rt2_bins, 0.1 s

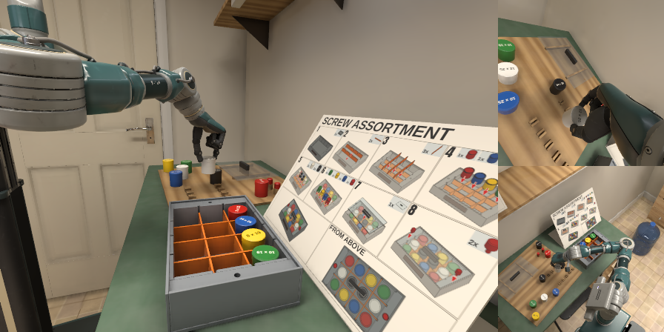R 474 -191 1010, -1 -1 -100, 92 39 -2, 24, tips 15 20 124, 15 73 126, 6 44 63, -10 43 56, -22 42 50. Base. Camera 284 -881 1162, 42 88 -25, 91 -42 3

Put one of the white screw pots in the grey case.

0 124 109 128 128 128 128 232 128 128 128 128 128 128 128 128 128 128 128 128 128 128 128 128 128 128
